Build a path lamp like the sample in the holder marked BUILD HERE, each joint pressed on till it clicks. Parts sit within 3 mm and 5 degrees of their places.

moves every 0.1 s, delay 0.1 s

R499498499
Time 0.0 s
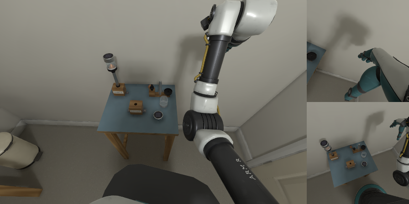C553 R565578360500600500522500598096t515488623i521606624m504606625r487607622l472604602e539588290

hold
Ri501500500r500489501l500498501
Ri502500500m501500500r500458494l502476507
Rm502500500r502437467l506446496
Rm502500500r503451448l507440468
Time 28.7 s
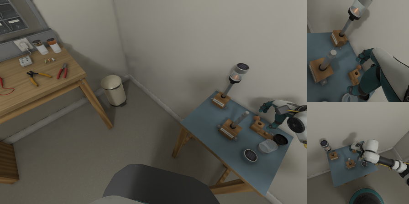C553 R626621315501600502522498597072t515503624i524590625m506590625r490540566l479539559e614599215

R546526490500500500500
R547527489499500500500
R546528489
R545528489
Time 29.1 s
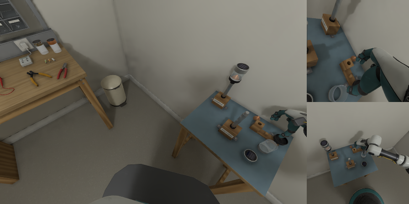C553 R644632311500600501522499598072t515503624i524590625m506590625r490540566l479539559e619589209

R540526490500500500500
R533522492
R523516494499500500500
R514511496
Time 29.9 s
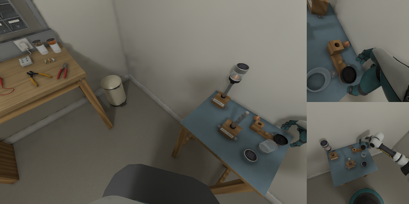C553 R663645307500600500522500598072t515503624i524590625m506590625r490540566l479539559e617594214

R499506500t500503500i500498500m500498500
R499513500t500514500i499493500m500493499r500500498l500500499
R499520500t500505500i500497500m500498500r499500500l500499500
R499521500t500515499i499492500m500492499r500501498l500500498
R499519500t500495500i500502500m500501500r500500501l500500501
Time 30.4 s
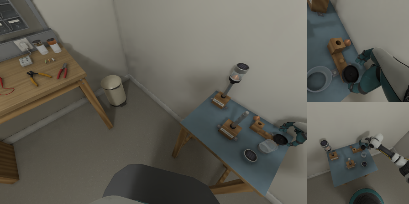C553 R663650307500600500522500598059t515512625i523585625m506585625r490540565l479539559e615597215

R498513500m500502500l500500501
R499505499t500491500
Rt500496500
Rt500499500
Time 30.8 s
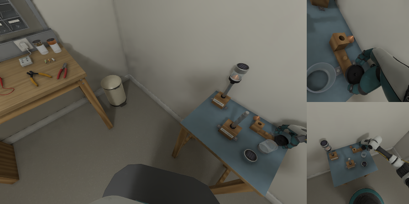C553 R663656307500600500522500598065t515507625i524587625m506586625r490540566l479539560e613601217

R499498500t500506500i500494500m500494500
Rt500512500i500488500m500488500
Rt500511500i500488500m500488500
Rt500506500m500496500
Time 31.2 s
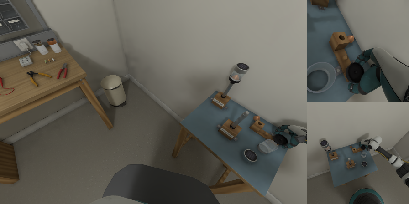C553 R663656307500600500522500598055t515511625i524581625m506581625r490540566l479539560e613601217

Rt501516498i499494499m500494498r500500498l500500499
Rt503534492i498486497m500486495r500500497l501500497
Rt504547484i498478495m499479493r500500497
Rt504545485i498477495m499478493r500500497l501501497
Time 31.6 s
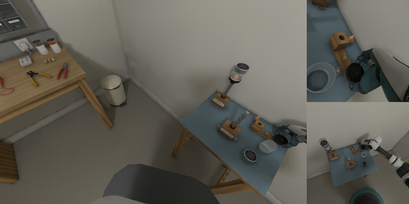C553 R663656307500600500522500598049t515515624i523579625m506579625r490540564l479539557e613601218

Rt504546484i498474494m499475492r500500497
Rr500500497l500500498
Rt504546483m500476492r500500497l500500498
hold
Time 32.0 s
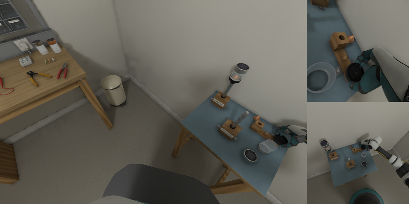C553 R663656307500600500522500598049t515515625i524579625m505578625r490540560l479539555e613601217

R499494499r500501497l500501498
R499488499
R497481500
R494476501500499500500r499501499l500501498
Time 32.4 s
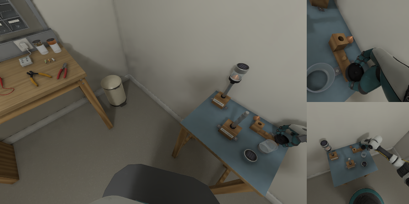C553 R663654307500600500522500598049t515515625i524579625m506578625r490541557l479540553e613600217

R487471502500497500500t504545484m500477493
R478467504500496500500
R469464507500495500500i497476495r500502499
R462461509500495500500
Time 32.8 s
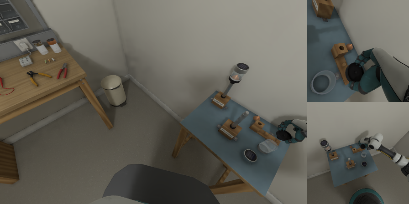C553 R655641309500600500517500598049t515515625i524579625m506578625r490542556l478541551e618593212

R458459509500494500500
R456459510500494501500
R455460510500494501500
R455461511500495501500
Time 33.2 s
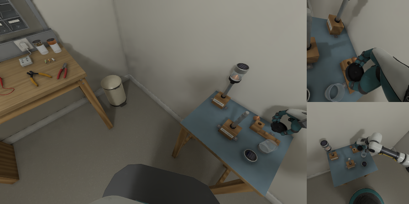C553 R641628312500600500511500599049t515515625i523579625m506578625r490543556l478541551e620588210

R454462511500495500500
R454463511500495500500
R453464511500494500500
R453465512500494500500
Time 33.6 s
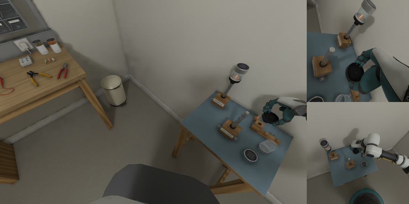C553 R623613316500600500504500600049t515515625i523579625m506578625r490543556l478541551e619590214

R455470511500494501500
R460476510499494501500
R469486507499495500500
R479496505500496500500
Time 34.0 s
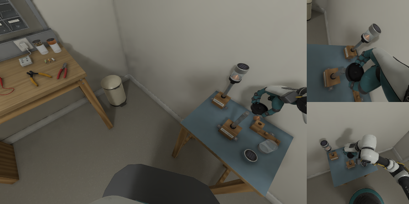C553 R606602320500600500495500600049t515515625i523579625m506578625r490543556l478541551e607605234

R489502502500497500500
hold
R498499499
Rt503544485
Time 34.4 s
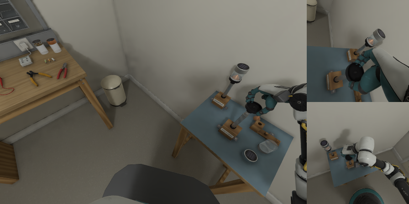C553 R604603321500600500493500600049t515515625i523579625m506578625r490543556l478541551e605607236

R498498500
hold
R499501500500500501500
R500503500499500502500
R500504500
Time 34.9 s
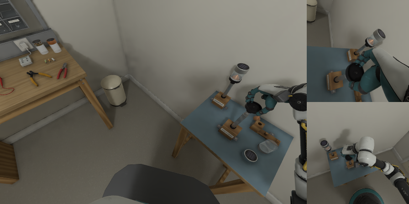C553 R603604321499600500492500600049t515515625i523579625m506578625r490543556l478541551e605607236

R499503500
R498503500
R498503500
R499504500
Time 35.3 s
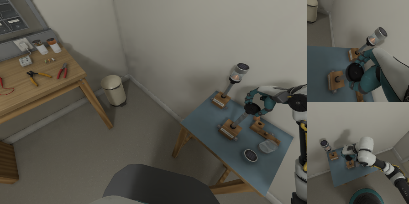C553 R604606321498600499492501600049t515515625i523579625m506578625r490543556l478541551e604607235

R499503500
R499501499
hold
hold
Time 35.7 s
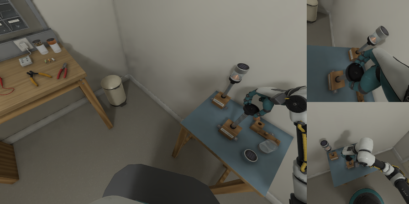C553 R604607321498600499492501600049t515515625i523579625m506578625r490543556l478541551e604608235

R498498500
hold
hold
hold
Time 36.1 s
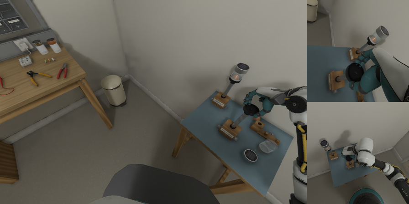C553 R604608321498600499492501600049t515515625i523579625m506578625r490543556l478541551e604608235

R499502500
R499506499
R499508499
R499507499
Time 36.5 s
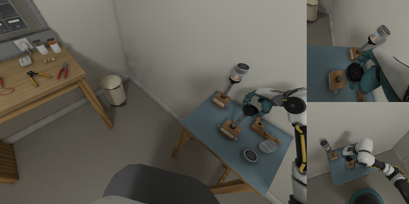C553 R604609321498600499492501600049t515515625i523579625m506578625r490543556l478541551e603609234

R498507500
R498508499
R499510499
R500512500
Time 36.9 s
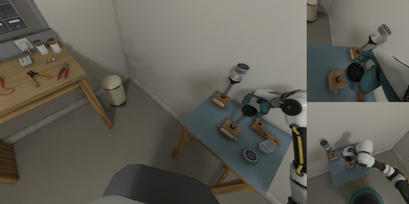C552 R604611321498600500493500600049t515515624i523579625m506578625r490543556l478541551e603610234

hold
R499510500
R499506499
R499501499t505545484
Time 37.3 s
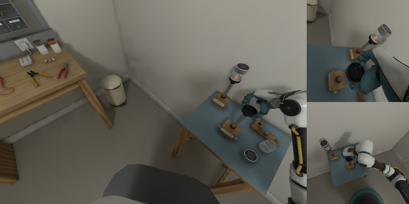C552 R604611321498600500493499600049t514515624i523579625m506578625r490543556l478541551e603610233

R499497499
R499493500
R498490499
R498489499
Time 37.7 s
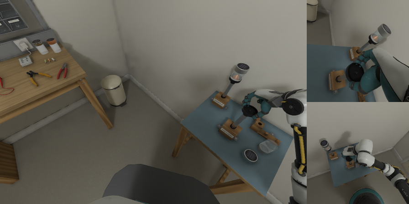C553 R604610321498600499492501600049t515515624i523579625m506578625r490543556l478541551e603609233

hold
hold
hold
R499501500
R499504500t503534491i499482497m499483496
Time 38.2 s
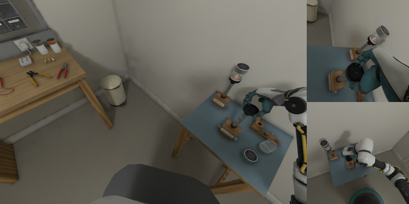C553 R604608321498600499492500600049t514515624i523579625m506578625r490543556l478541551e604608234

R498505499t501512499i500494500m500494499
R498503499t500499500i500501500m500501500
Rt500497500i499503500m500503500
Rt500496500i499505500m500505500
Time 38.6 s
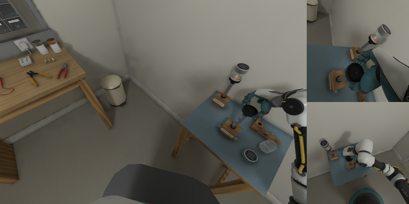C553 R604610321498600499492501600052t515513625i524580626m506579625r490543556l478541551e603609233

Rt500490499i500511500m500511500r500498503l500500503
Rt500493500i501507500m500507500r500498506l500499503
Rt500498500i501501500m500501500r500499504l501498506
Rt501502500i500497500r500500502l500499504
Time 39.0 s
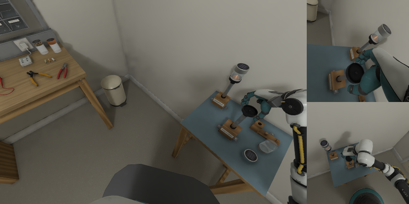C553 R604610321498600499493501600070t514504624i523589626m506589625r490541559l478541553e603609234

Rr500500502l500500503
Rt500502500l500500502
R499496500t500501500r500500502
R499492500r500500502l501500501
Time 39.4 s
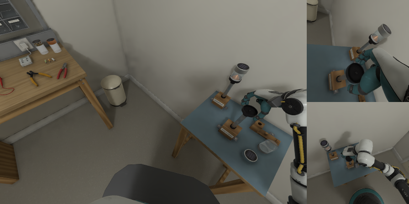C553 R604610321498600499492501600065t515507624i523587626m506587625r490541563l478540558e603609234

R499488499r500500502l501500501
R499487499r500500502
R499490499l500499501
R498494500r500499501
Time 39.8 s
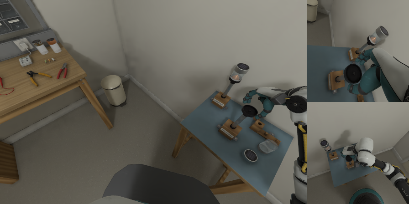C553 R604607321498600499493501600065t515507624i523587626m506587625r490541565l479539559e604608235

hold
hold
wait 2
Rt500498500i499503500m500495499
Rt500492500i497509500m499478490
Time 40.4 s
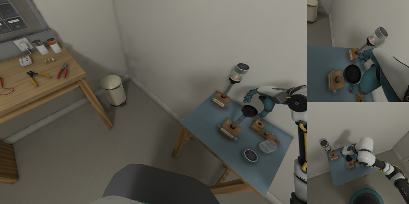C553 R604606321498600499492501600065t515507624i523587626m506585625r490540566l478539560e604608235

Rt500486500i494515499m499465472
Rt500484499i493515498m500466460
Rt500489498m501481463
hold
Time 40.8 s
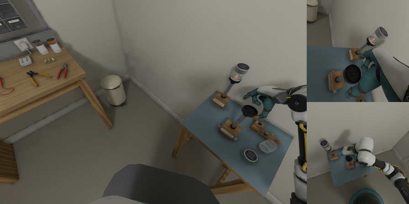C553 R604606321498600499492501600070t515491624i517604624m505546589r490540566l478539560e604608235

hold
Rt500499500m500500497
hold
hold
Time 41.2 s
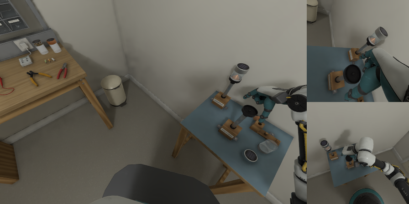C553 R604606321498600499492501600072t515488623i515606624m506543575r490540566l478539560e604608235

hold
R500497500501498498500t500507502i500488502
R503496501502496497500t500512502i500483502
R510497504503492495500t500511501i500485501
R518502507504489493500t500511500i500489500
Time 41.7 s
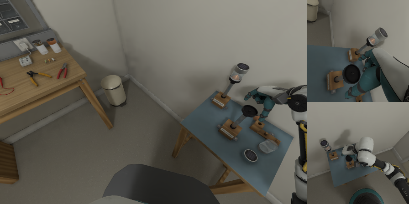C553 R604606321500600500490500599060t515494625i515594626m506543574r490540566l478539560e605607235

R528508511505486490500t500509500i500489500
R535515513505484489500t500510500i500490500
R540520515506483489500t500510500i500496500
R542524516506483489500t500509500i500497500
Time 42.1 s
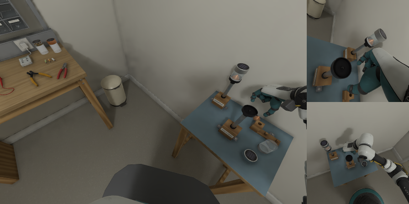C553 R615609325511599507472497596039t515507625i515579626m506543574r490540566l478539560e608604233

R543528517507483488500t500501499i500494499
R543530517507483488500t501514498i502480496m500500498r500500498l501501498
R543534516507483488500t500501500i500497500m501500500r500500501l501500500
R542536515506484488500t500501500i499507501m500500501r500500501
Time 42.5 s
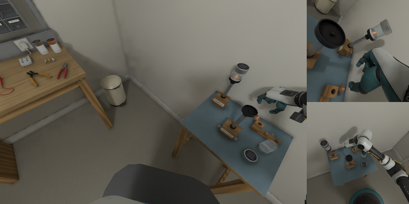C553 R633620333522596519450495586025t515516624i516570624m506543574r490540565l479539559e609603235

R539539514506484489500m500500501l500500501
R535541513506484489500
R526539509505486490500
R518535506504489492500
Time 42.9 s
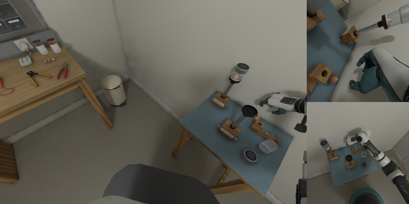C553 R649636339530590532432497573027t515517624i515576625m506543574r490540566l479539560e607601244

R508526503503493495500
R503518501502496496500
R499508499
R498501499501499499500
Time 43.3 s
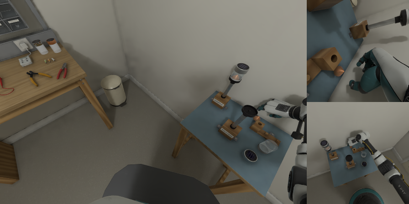C553 R654648341533586540424500565028t515518624i515576625m506543574r490540566l479539560e605600250

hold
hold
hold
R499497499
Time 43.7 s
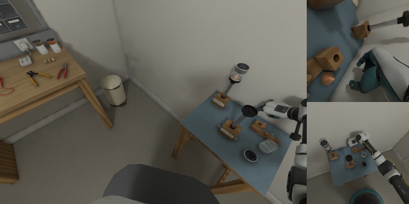C553 R654649341533585540423500564028t515518624i515576625m506543574r490540566l479539560e605600250

hold
R498495498499501500500
R496492497499503501500
R492490494498507502500
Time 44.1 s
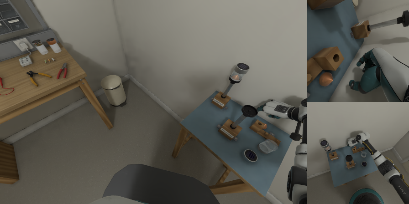C553 R654648341533585540423500564028t515518624i515576625m506543574r490540566l479539560e605600250

R487490489498511503500
R485492484497514504500
R488495481496516505500
R497497483496518506500
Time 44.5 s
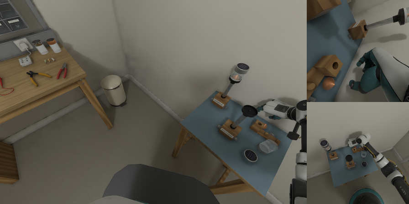C553 R650645336535588531435499576028t515518624i515576625m506543574r490540566l479539560e605605238

R507500486496518507500
R515503490497517506500
R519505493497515505500
R516504497497511503500
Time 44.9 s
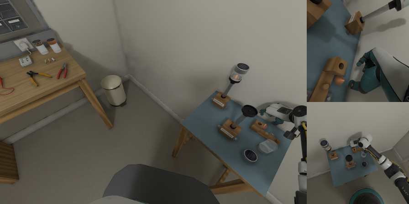C553 R653646331533592519452499588028t515518624i515576625m506543574r490540566l479539560e606606236

R510502499498507502500
R504501499499504501500
hold
hold
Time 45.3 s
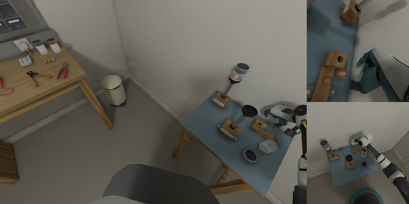C553 R658648330532594513463500593028t515518624i515576625m506543574r490540566l479539560e606605239

hold
R499504499500500500500
R499511499499500501500
R499519499499500503500
R500523498499500504500
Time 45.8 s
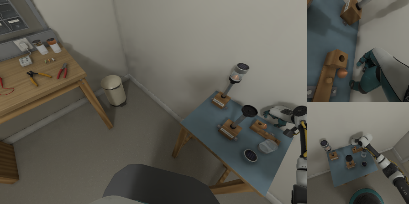C553 R658651330531594512463500593028t515518624i515576625m506543574r490540566l479539560e605605241

R500523498499500503500
R499519499
R498514499
R499510499
